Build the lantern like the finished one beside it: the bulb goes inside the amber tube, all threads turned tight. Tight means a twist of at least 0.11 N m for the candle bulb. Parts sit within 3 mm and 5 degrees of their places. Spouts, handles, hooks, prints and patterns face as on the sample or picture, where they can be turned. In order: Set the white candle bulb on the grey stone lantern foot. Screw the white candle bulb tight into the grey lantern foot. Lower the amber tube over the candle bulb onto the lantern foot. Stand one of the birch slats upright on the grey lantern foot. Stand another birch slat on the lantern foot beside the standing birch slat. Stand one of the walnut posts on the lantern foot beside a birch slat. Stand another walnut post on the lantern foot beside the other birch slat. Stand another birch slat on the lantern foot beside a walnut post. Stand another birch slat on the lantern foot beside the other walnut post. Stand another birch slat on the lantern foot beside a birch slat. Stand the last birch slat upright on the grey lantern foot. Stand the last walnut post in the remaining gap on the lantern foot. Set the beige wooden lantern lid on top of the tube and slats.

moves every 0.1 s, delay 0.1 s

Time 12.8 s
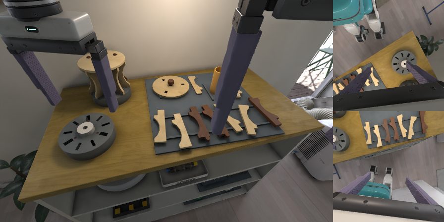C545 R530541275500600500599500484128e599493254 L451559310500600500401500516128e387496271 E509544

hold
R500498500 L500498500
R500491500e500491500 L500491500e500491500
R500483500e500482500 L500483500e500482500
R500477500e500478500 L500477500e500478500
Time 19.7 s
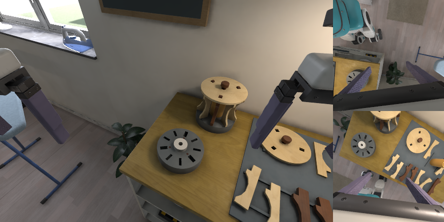C545 R557567287500600500599500485128e619514247 L426567294500600500401500515128e366517253 E509544

E432510
E402515
E384517
E385517
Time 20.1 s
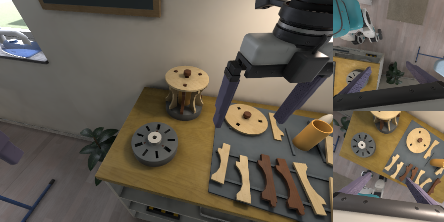C548 R531565305500600500598500521128e603513290 L406565266500600500402500479128e364515206 E488547

E403514
E437510
hold
hold
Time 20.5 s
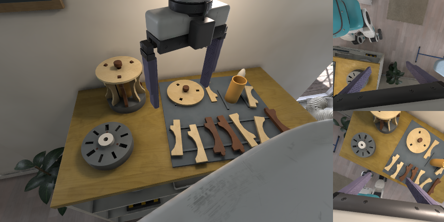C551 R503564312500600500585500552128e576512322 L398564234500600500415500448128e378514164 E469550

hold
hold
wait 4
L499500500
L497500499500499500500
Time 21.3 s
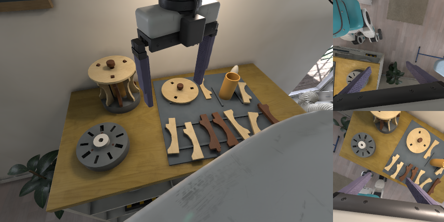C551 R502564312500600500585500553128e575511323 L398564233500600500415500447128e379514162 E468550

L495500498501498500500
L493499498501497500500e502502494
L492499498501497500500e503500493
L491499498501497500500e502502493
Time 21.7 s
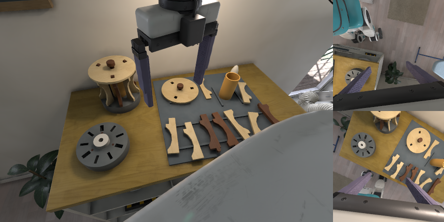C551 R502564312500600500585500553128e575511323 L395564232500600502417501444128e380515160 E468550

L489500497501497499500e502504492
L487500496502496499500e503505491
L487500496502496499500e503506490
L487501496502496499500e502509491
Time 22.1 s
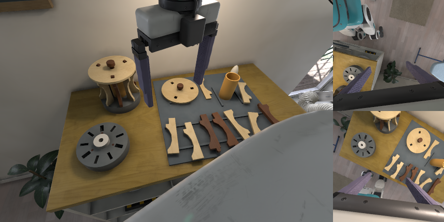C551 R502564312500600500585500553128e575512323 L390564230502600504421504439128e381518156 E468550

L486502496502496499500e502509492
L485503496502496498500e502509492
L486504497503496498500e502511493
L487505497503496498500e501513495
